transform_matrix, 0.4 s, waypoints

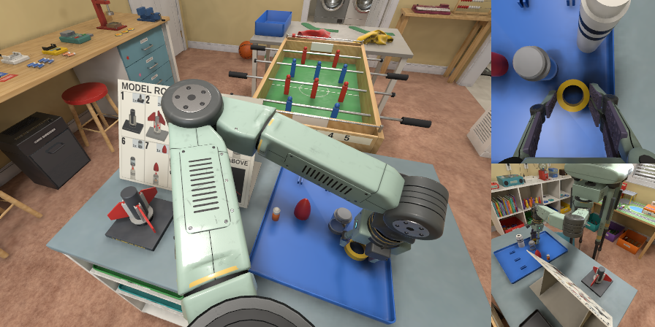R 491 -248 36, 22 -8 -97, -33 -94 1, 54. Base. Head 3 45. Camera 238 5 550, 70 4 -71, 6 -100 0
matrix: 0.917 -0.331 0.223 0.491 -0.320 -0.944 -0.084 -0.248 0.238 0.005 -0.971 0.036; gripper: 0.054
base: 0.000 0.000 0.000
head: 0.058 0.787

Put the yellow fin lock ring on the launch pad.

matrix: 0.946 -0.228 0.230 0.491 -0.222 -0.974 -0.053 -0.241 0.236 -0.001 -0.972 0.107; gripper: 0.050
head: 0.056 0.786
